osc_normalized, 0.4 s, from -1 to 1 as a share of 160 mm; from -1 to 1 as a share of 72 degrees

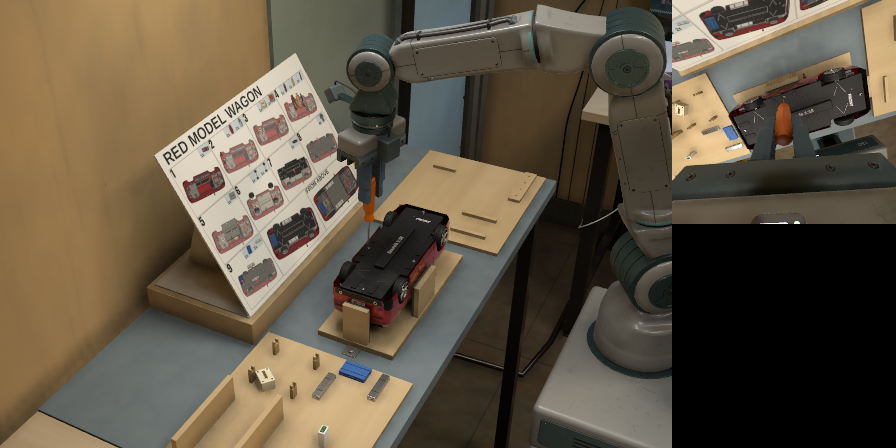R 495 137 212, 2 1 -100, -25 -97 -1, 17. Camera -48 1219 983, 40 -72 -57, -88 -48 -2

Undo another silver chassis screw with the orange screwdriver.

[-0.003, -0.008, 0.002, -0.009, 0.001, 0.715, 0.99]
